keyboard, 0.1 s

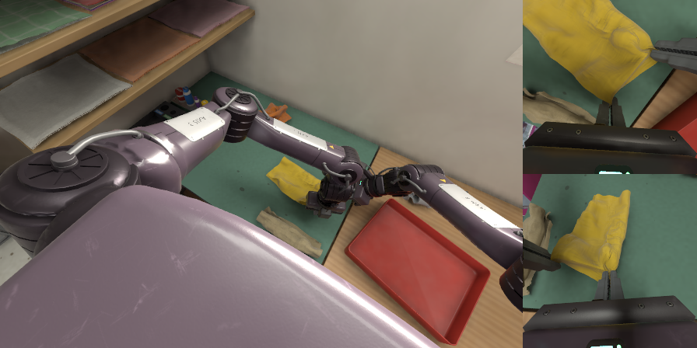R 278 697 335, -53 81 27, 46 0 89, 3. L 195 698 256, 1 100 5, 99 0 -16, 3. Base. Head 35 59. Camera 754, 0 86 51, 100 0 0

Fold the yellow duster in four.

R> a1 r2 w1 e1 L> a1 r2 w1 e1
